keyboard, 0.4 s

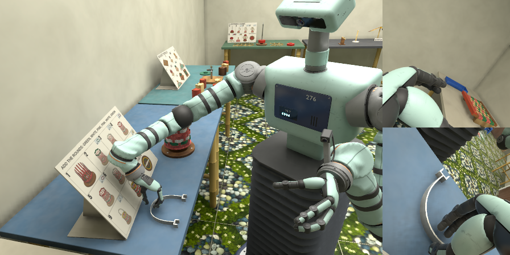R -166 616 652, -13 99 -8, 97 12 -21, 19, tips 13 24 104, 18 55 105, 3 55 105. L 164 346 354, -99 15 -8, -7 3 100, 81, tips 13 10 103, 18 -89 104, 3 -89 105. Base. Camera 641, -2 46 89, 100 5 0

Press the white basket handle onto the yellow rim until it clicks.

R> a1 f9
